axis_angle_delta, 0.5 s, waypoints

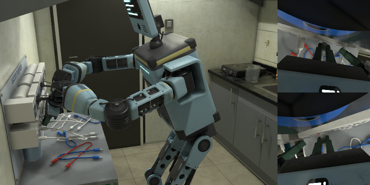R 658 -27 980, 45 30 -84, 0 -94 -34, 14. L 660 69 987, 44 -31 -84, 0 -94 35, 14. Base. Camera 529 1377 1532, -23 -92 -31, -97 25 -1

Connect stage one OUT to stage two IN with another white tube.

right gripper: 2.5
left rotation: 0.17 -0.95 0.28 0.1; gripper: 2.6
base: 0.0 0.0 0.0
